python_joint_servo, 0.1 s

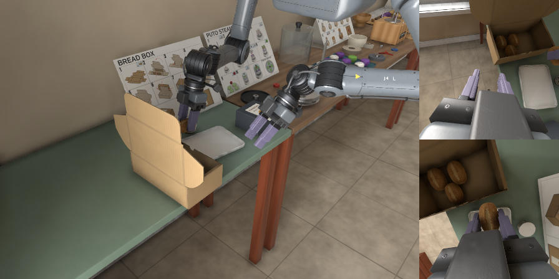R joints 5 5 -20 103 -2 -93 28, 484 -139 922, 25 -3 -97, -10 -100 0, 41. L joints 24 47 -57 122 -30 -58 80, 451 119 972, 60 -23 -76, -36 -93 -1, 43. Torso joints 543. Camera 1133 603 1520, -59 -58 -56, -70 71 1
right.servo_j([0.095, 0.087, -0.357, 1.800, -0.029, -1.631, 0.487])
right.gripper.move(0.041)
left.servo_j([0.424, 0.826, -0.998, 2.134, -0.516, -1.013, 1.398])
left.gripper.move(0.043)
torso.move(0.543)

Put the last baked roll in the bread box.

right.servo_j([0.235, 0.014, -0.330, 1.616, -0.067, -1.594, 0.413])
right.gripper.move(0.038)
left.servo_j([0.424, 0.826, -0.997, 2.133, -0.519, -1.012, 1.399])
